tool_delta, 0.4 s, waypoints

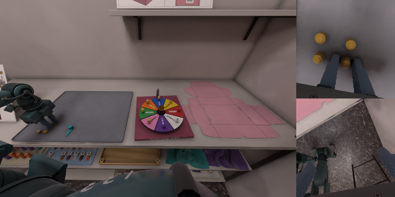R 471 248 118, 0 100 0, 96 0 -27, 110. L -501 432 311, 0 100 0, 2 0 100, 24. Base. Head 16 40. Camera 1300, 0 64 77, 100 0 0

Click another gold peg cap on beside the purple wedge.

R500500500 L500500500500500500476 B500500500
